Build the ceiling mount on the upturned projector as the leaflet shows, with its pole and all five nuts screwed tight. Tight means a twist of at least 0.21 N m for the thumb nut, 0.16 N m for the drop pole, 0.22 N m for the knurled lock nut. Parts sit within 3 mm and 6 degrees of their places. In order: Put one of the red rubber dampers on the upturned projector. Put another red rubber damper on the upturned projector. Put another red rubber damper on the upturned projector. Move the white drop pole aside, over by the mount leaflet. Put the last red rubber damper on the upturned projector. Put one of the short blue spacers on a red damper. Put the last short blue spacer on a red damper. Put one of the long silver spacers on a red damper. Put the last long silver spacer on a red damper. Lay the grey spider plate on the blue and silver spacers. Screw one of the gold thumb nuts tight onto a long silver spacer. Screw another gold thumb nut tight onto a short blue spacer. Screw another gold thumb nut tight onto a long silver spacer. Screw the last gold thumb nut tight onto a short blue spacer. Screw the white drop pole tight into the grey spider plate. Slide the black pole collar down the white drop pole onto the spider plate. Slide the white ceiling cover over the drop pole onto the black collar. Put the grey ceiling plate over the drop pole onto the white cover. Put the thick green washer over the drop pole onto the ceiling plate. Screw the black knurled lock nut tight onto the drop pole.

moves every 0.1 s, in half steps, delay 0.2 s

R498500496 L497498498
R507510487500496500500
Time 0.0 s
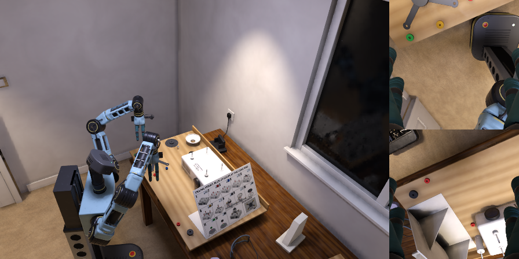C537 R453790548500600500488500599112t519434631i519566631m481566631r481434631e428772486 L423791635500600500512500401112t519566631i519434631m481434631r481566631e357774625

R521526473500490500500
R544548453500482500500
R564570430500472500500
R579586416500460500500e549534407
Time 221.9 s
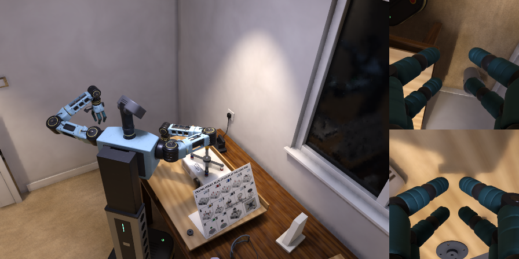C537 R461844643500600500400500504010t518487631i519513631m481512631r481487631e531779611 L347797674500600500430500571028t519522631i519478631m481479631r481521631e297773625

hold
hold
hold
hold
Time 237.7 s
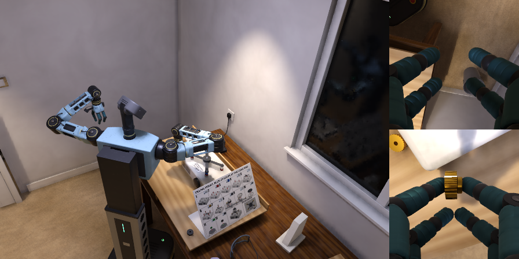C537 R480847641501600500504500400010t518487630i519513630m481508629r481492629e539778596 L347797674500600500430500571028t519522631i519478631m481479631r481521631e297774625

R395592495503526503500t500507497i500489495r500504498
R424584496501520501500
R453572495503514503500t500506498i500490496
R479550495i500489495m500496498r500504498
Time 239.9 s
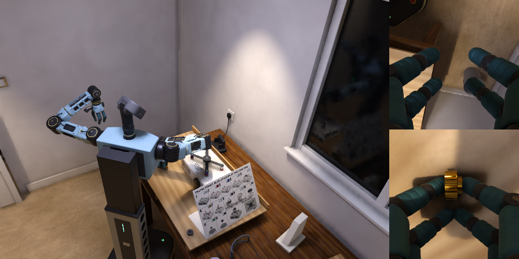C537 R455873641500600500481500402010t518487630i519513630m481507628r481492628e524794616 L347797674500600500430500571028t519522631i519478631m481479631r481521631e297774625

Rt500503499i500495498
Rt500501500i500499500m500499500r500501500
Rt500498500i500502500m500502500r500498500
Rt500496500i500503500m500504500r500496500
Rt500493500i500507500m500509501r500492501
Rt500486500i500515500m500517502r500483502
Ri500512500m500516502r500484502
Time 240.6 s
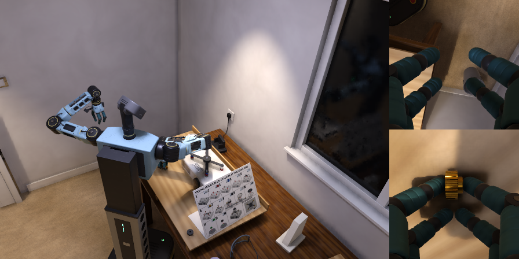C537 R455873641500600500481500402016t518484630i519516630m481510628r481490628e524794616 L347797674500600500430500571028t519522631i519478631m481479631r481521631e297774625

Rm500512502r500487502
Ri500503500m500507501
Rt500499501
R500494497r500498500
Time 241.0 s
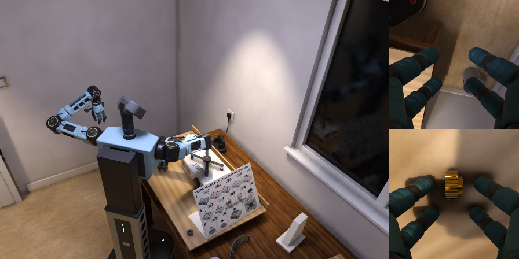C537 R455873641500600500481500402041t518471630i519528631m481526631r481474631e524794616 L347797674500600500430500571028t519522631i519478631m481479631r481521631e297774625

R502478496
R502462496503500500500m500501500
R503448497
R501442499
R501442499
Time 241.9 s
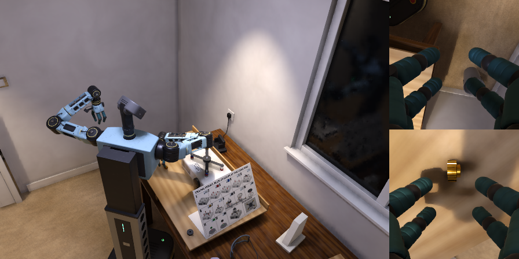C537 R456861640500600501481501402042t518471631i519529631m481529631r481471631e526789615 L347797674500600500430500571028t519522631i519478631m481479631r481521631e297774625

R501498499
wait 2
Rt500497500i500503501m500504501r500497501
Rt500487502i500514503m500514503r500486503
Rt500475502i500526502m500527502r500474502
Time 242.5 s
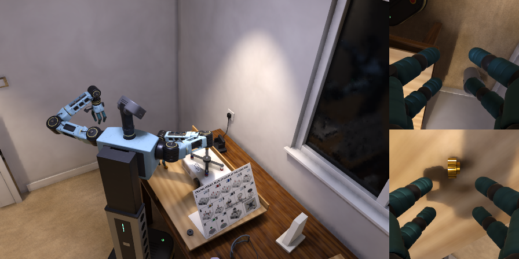C537 R455859641500600501481501402042t518471631i519529631m481529631r481471631e526788615 L347797674500600500430500571028t519522631i519478631m481479631r481521631e297774625

Rt500469499i500528500m500531499r500471500
Ri500525498m500525498r500475498
Rt500487497
Rr500492498
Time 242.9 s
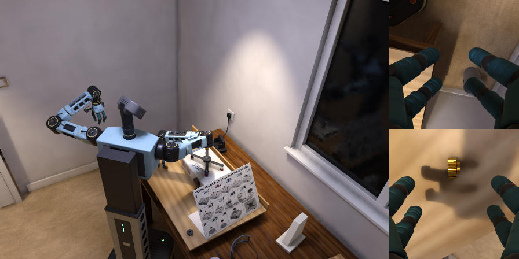C537 R456859641500600501481501402087t518447634i519550633m481551634r481449634e526788615 L347797674500600500430500571028t519522631i519478631m481479631r481521631e297774625

Rm500502499
Rt500502500i500499499m500498499r500501499
R500486497497506497500t500513501i500489500m500488500r500511500
R500468497496514493500i500489500r500512500
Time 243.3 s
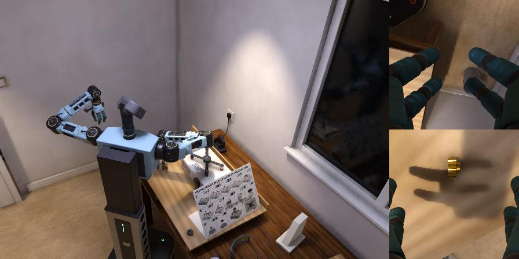C537 R456859641500600501481501402112t518434631i519565631m481566631r481434631e526788615 L347797674500600500430500571028t519522631i519478631m481479631r481521631e297774625

R502460496492530483500t500511500i500489500m500489500r500511500
R502462496489546471500t500510499i500490499m500490499r500510499
R502476490485560464500t500510497i500489499m500490499r500511499
R505490487481566463500t500511490i500489493m500489493r500511493
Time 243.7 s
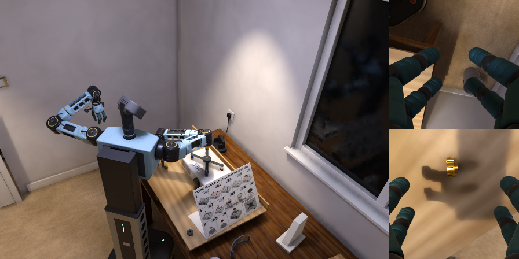C537 R456854640505600498471499404088t518448632i519553632m481553632r481447631e525787617 L347797674500600500430500571028t519522631i519478631m481479631r481521631e297774625

R507502485478568463500t500517483i500487487m500487487r500513487
R507510485474568464500t500515484i500484483m500484483r500516483e451514533
R509514486468568467500t500511488i500487485m500487485r500513485e458516526
R507516487467570471500t500503495i500490489m500490489r500510489
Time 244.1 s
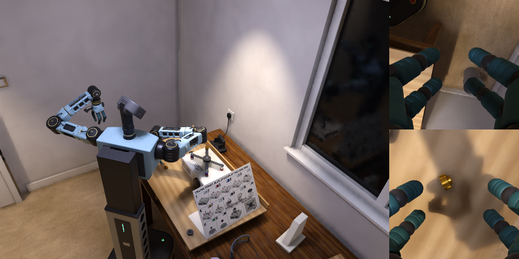C537 R457853638522596482438499421055t519467619i519538623m481538623r481462623e517787624 L347797674500600500430500571028t519522631i519478631m481479631r481521631e297774625

R507516490464568474500t500502498i500496496m500496496r500504496e473510515
R509518492462568478500t500501499i500498498m500498498r500502498e477512511
R509520492461568482500t500503498i500498499m500498499r500502499e487514504
R510522493459570486500t500500499i500500499m500500499r500500499
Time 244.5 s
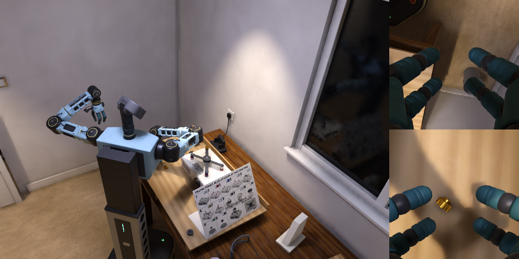C537 R458855636525585454413499451036t519474611i519526611m481526611r481474611e511790627 L347797674500600500430500571028t519522631i519478631m481479631r481521631e297774625

R510524493458570491500i500500499m500500499r500500499
R509526495458568493500
R509532495462562498500
R507538496467552501500
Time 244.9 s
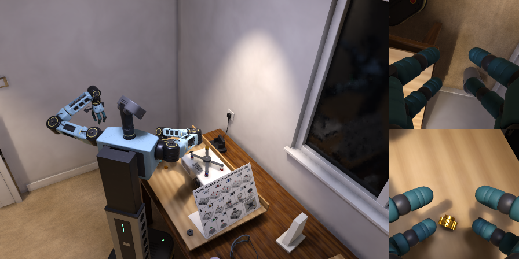C537 R459859635508570429401499488035t519475609i519526610m481526610r481474610e509793627 L347797674500600500430500571028t519522631i519478631m481479631r481521631e297774625

R506532494479536501500
hold
R502508496496508501500
hold
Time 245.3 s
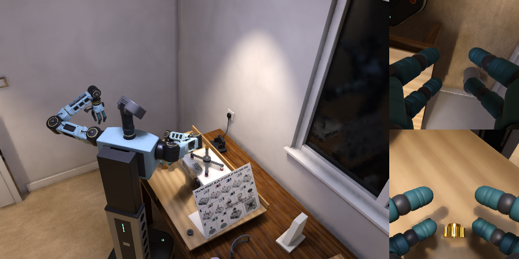C537 R459864634487556418401500516034t519475609i519525610m481526610r481475610e510800625 L347797674500600500430500571028t519522631i519478631m481479631r481521631e297774625

hold
hold
R501508499
R501516499501500499500
R501524499
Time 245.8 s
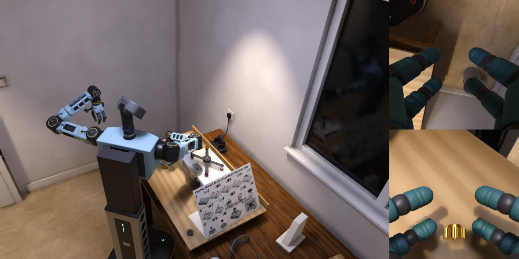C537 R459864634485555418402500518034t519475609i519525610m481526610r481475610e510802624 L347797674500600500430500571028t519522631i519478631m481479631r481521631e297774625

R501526499
R501526499503500500500
R501524499
hold
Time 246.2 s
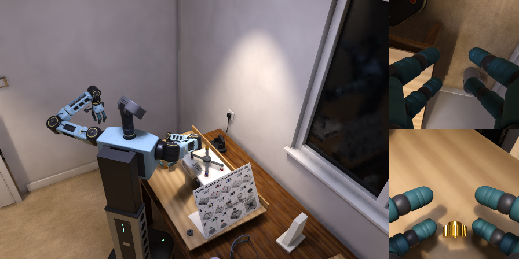C537 R459867634485555418402500518034t519475609i519525610m481526610r481475610e509803624 L347797674500600500430500571028t519522631i519478631m481479631r481521631e297774625

hold
hold
hold
R501500499
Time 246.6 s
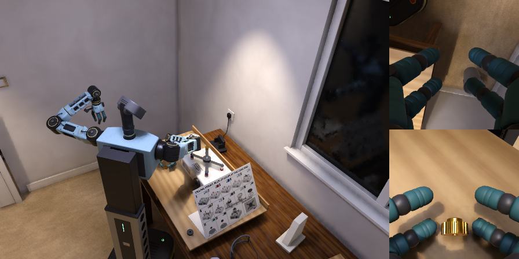C537 R459870634485556419402500518034t519475609i519525610m481526610r481475610e508804624 L347797674500600500430500571028t519522631i519478631m481479631r481521631e297774625

R501502499
R500506497
R502508496
R502508496
Re496496504
hold
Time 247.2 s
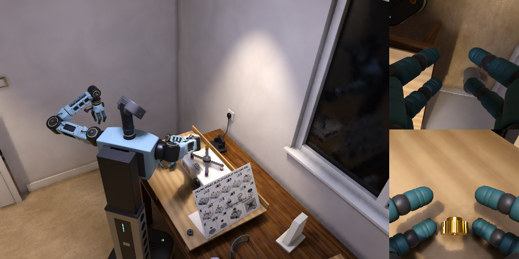C537 R459871634485556419402500518034t519475609i519525610m481526610r481475610e507805624 L347797674500600500430500571028t519522631i519478631m481479631r481521631e297774625

R501500499
hold
hold
Rt500512499i500489499m500489499r500511499
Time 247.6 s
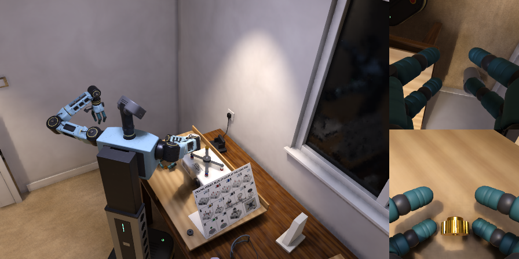C537 R459872634485556419402500518034t519475609i519525610m481526610r481475610e507804624 L347797674500600500430500571028t519522631i519478631m481479631r481521631e297774625

hold
Rt500512499i500487499m500488499r500513499
Rt500498499i500501499m500499498r500500498
Rt500497498i500500497m500496495r500504495
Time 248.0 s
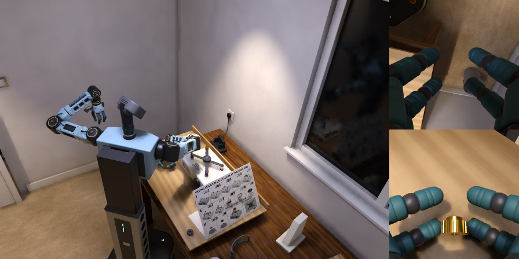C537 R459872634485556419402500518016t519485609i519517609m481520610r481481610e507804624 L347797674500600500430500571028t519522631i519478631m481479631r481521631e297774625

Rt500499497i500497495m500491492r500508492
Rt500504497i500493494m500489492r500511492
Rt500503498i500495496
Ri500498499r500510494
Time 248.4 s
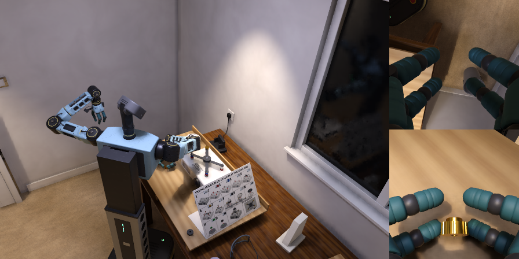C537 R459872634485556419402500518013t519484607i519514606m481519608r481481608e507804624 L347797674500600500430500571028t519522631i519478631m481479631r481521631e297774625

Rm500490494
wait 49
R500480497506500500500
R500462497511500497500
R500454497524500496500
R501460499535500494500
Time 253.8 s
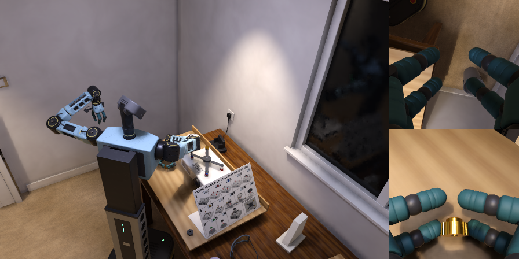C537 R459872634485557419402500518008t519486606i519511604m481519608r481481608e507804624 L347797674500600500430500571028t519522631i519478631m481479631r481521631e297774625

R503476500545500492500
R503490503548500493500
R501502504550500491500
R501510504550502491500e534470481
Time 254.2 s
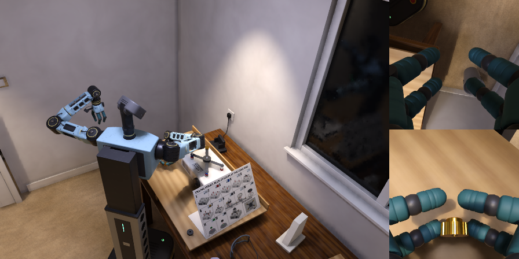C537 R459866634487570430402500518008t519486606i519511604m481519608r481481608e515798622 L347797674500600500430500571028t519522631i519478631m481479631r481521631e297774625

R501512501550502491500
R503514500551500493500
R501514499550500491500
R501514499550500491500
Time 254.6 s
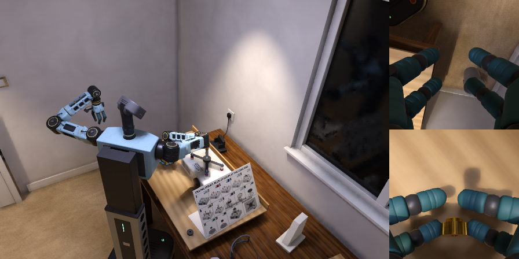C537 R459867636492588452402501519008t519486606i519511604m481519608r481481608e521793619 L347797674500600500430500571028t519522631i519478631m481479631r481521631e297774625

R500516497550500491500
R500516497551500493500
R500518497551500493500
R499520496550500491500
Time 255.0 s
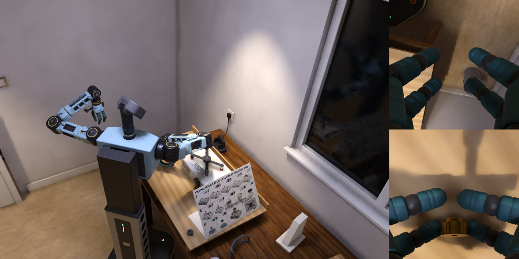C537 R460870637497598479402501518008t519486606i519511604m481519608r481481608e525791615 L347797674500600500430500571028t519522631i519478631m481479631r481521631e297774625

R500526494545500492500
R499528496538500494500
R500522497526500498500
R500512497
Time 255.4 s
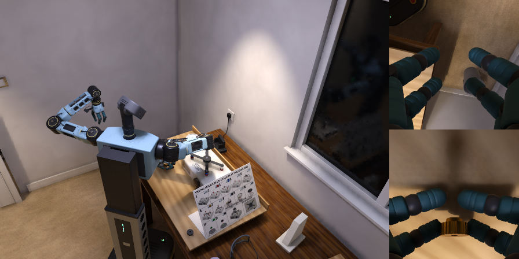C537 R460874637502600506402500518008t519486606i519511604m481519608r481481608e527792613 L347797674500600500430500571028t519522631i519478631m481479631r481521631e297774625

hold
hold
R500500497501500499500
hold
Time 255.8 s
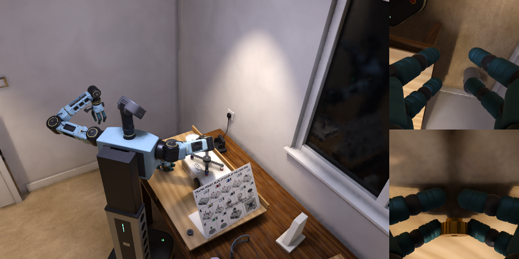C537 R460877637503599517402499519008t519486606i519511604m481519608r481481608e527794612 L347797674500600500430500571028t519522631i519478631m481479631r481521631e297774625

hold
hold
R501498499
hold
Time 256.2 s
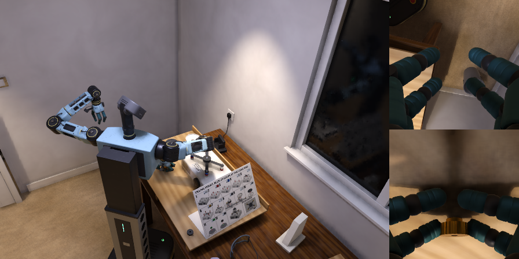C537 R460877637503598517402500519008t519486606i519511604m481519608r481481608e527794612 L347797674500600500430500571028t519522631i519478631m481479631r481521631e297774625

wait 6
R500502497e498496504
R500506497e497496506
R501508499
R501508499
R501508499
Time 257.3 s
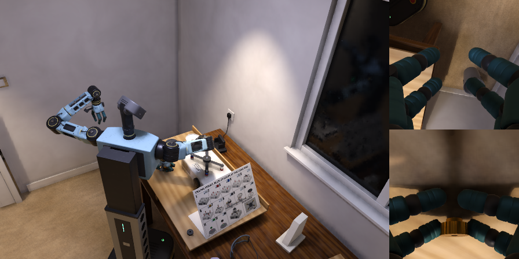C537 R460877637503598517402500519008t519486606i519511604m481519608r481481608e527794612 L347797674500600500430500571028t519522631i519478631m481479631r481521631e297774625

R500508497
hold
R501500499
hold
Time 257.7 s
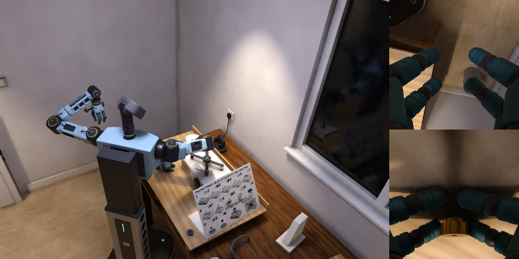C537 R460879637503598517402500518008t519486606i519511604m481519608r481481608e526794613 L347797674500600500430500571028t519522631i519478631m481479631r481521631e297774625

hold
hold
hold
R500500497
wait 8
Rt500499499i500502501m500492495r500508495
Rt500494503i500508505m500499500r500501500
Rt500488505i500515507m500506503r500493503
R503500497t500487506i500515507m500508504r500491504
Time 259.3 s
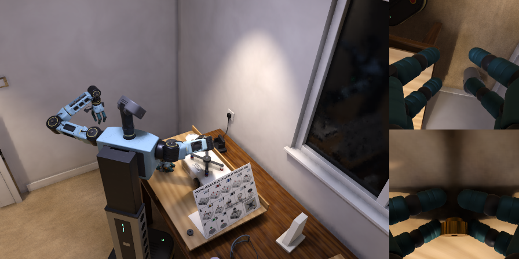C537 R460879637503598517402500518009t519486606i519511604m481519608r481481608e526794613 L347797674500600500430500571028t519522631i519478631m481479631r481521631e297774625

Rt500487505i500512505m500509503r500491503
Rt500489505i500510505m500505502r500495502
Rt500490504i500509504m500502500
Rt500491504i500509504r500499500
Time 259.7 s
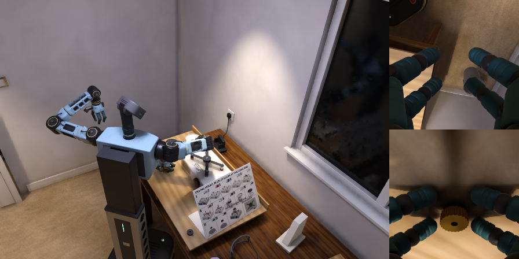C537 R459878637503599517402500519030t519477609i519523609m481526612r481474611e526794613 L347797674500600500430500571028t519522631i519478631m481479631r481521631e297773625

Rt500491504i500509504r500501500
Rt500491504r500501500
R504508499t500491504i500508504r500501500
R504506499t500491504i500508504r500499500
R504494499499500501500r500499500
R504476499494500503500
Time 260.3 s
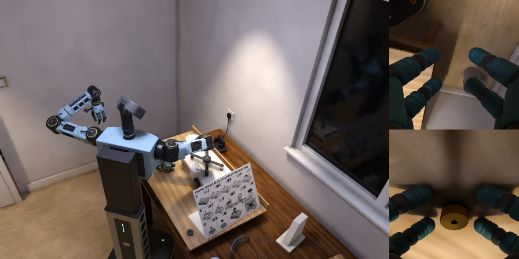C537 R459877637503599516402500519038t519473611i519527611m481528612r481473612e527794613 L347797674500600500430500571028t519522631i519478631m481479631r481521631e297773625

R504450502487500504500
R501422501479500504500t500502499i500497499m500497499r500503499
R500414500476500504500t500507497i500491496m500494498r500506498
R499420499479500504500t500502498i500499499m500500501r500501500
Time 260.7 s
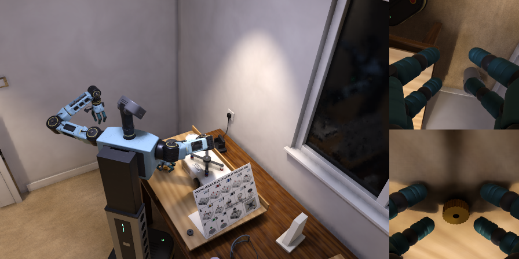C537 R460874637502599513402500519047t519468615i519531615m481528612r481472612e528792612 L347797674500600500430500571028t519522631i519478631m481479631r481521631e297774625

R500442497486498503500t500502499i500496498m500498499r500502499
R501466499t500499499i500502499m500504501r500497501
Rt500500499i500501499r500497501
Rm500503501
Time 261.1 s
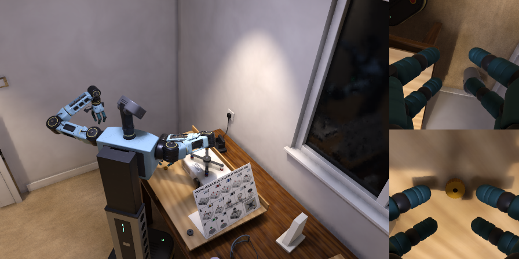C537 R460862637500600502402500519039t519472613i519527613m481525611r481475611e529786612 L347797674500600500430500571028t519522631i519478631m481479631r481521631e297774625

hold
hold
Rt500500501i500500501
Rt500494507i500506507m500506507r500494507
Rt500482516i500518516m500518516r500481516
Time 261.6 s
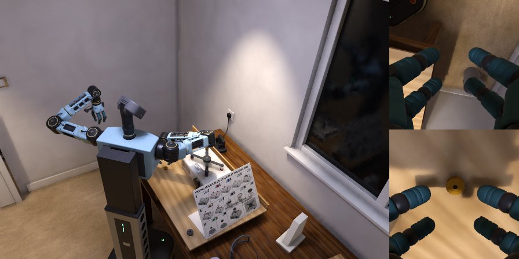C537 R460860637500600500402500518039t519472612i519528612m481528612r481473612e529785612 L347797674500600500430500571028t519522631i519478631m481479631r481521631e297774625

Rt500470517i500531518m500531518r500469518
Rt500472511i500531512m500531512r500469512
hold
Ri500510500m500511500r500489500
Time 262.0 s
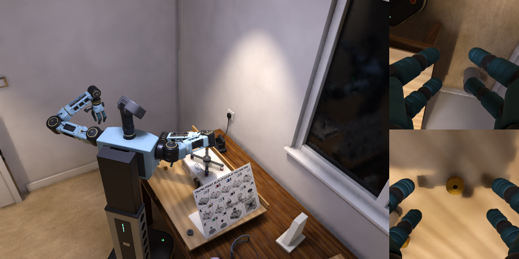C537 R460860637500600500402500518087t518448630i519550630m481550629r481450629e529785612 L347797674500600500430500571028t519522631i519478631m481479631r481521631e297774625

Rt500496500m500504500r500496500
hold
R501496501t500506500i500493500m500492500r500508500
R502480517499498501500t500512500i500488500m500488500r500512500
R504470533499496501500i500488500m500489500r500511500
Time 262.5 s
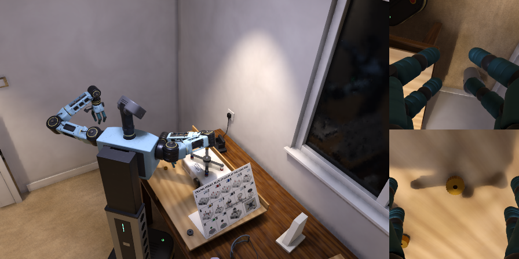C537 R460860637500600500402500518112t518434631i519565631m481566631r481434631e529785612 L347797674500600500430500571028t519522631i519478631m481479631r481521631e297774625

R505486537499494501500t500510499i500489499m500489499r500511499
R505508531500494500500t500510500i500489500m500489500r500511500
R502516520t500511500i500489500m500489500r500511500
R503512509t500511500i500488500m500488500r500512500
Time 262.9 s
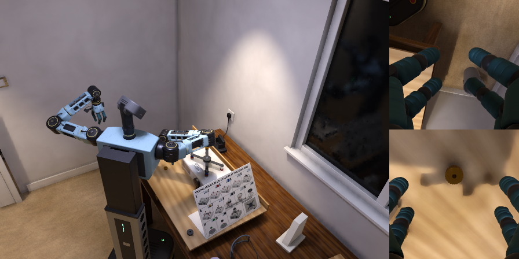C537 R460857641500600500401500516089t518447631i519552631m481553631r481447631e529783613 L347797674500600500430500571028t519522631i519478631m481479631r481521631e297773625

Rt500511500i500489500m500488500r500511500
Rt500511500i500488500m500488500r500511500
Rt500511500i500489500m500488500r500512500
Rt500503499i500496499m500496499r500504499
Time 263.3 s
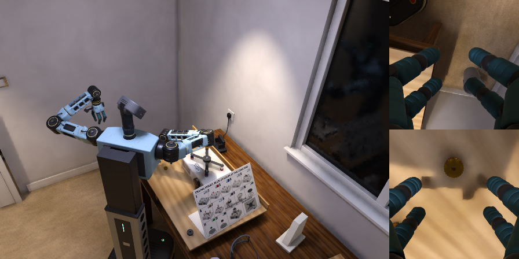C537 R460859644500600499401500514061t518461631i519539631m481540631r481460631e528784614 L347797674500600500430500571028t519522631i519478631m481479631r481521631e297774625

Rt500502500i500499500m500499500r500502500
Rt500504499i500495499m500496499r500505499
R500510497t500510498i500486497m500486497r500514497
R500524497t500503499i500495499m500495499r500505499e496506504
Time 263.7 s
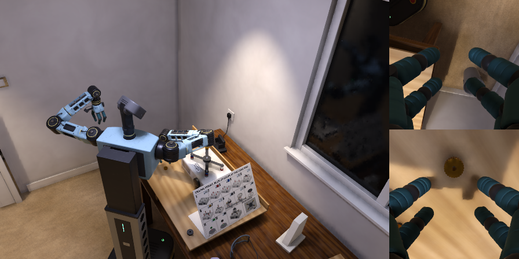C537 R460859644500600500401500514045t518470631i519531631m481531631r481469631e528784614 L347797674500600500430500571028t519522631i519478631m481479631r481521631e297774625

R500544497t500507499i500489498m500489498r500511498e493512507
R500558497t500496502i500505502m500505502r500496502
R501560499
R501554499t500495501
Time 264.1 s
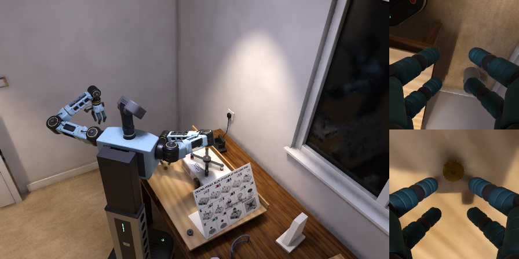C537 R460863644500600500401500514027t518478630i519520629m481521629r481479629e527785615 L347797674500600500430500571028t519522631i519478631m481479631r481521631e297773625

R501540499
Rm500501500r500498500
hold
R500502497
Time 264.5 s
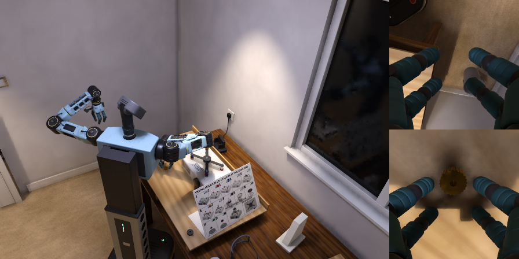C537 R460872644500600499401500514038t518472631i519527631m481527631r481474631e526789615 L347797674500600500430500571028t519522631i519478631m481479631r481521631e297774625

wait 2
Rt500507500i500492500m500493500r500508500
Rt500512500i500487500m500488500r500512500
Rt500512500i500487500m500488500r500513500
Rt500502499i500497499m500497499r500503499
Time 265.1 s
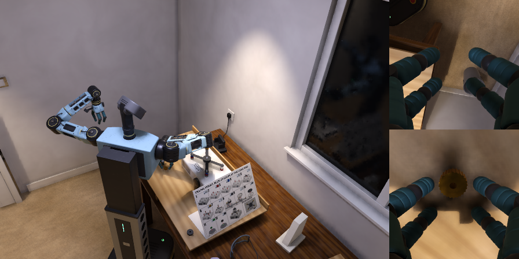C537 R460873644500600500401500514036t518474631i519526631m481526631r481474631e525790615 L347797674500600500430500571028t519522631i519478631m481479631r481521631e297774625

Rt500506497i500489495m500492496r500508496
Rt500511495i500481491m500485493r500515493
Rt500514495i500478490m500483492r500517492
Rt500516494i500477490m500486494r500514493
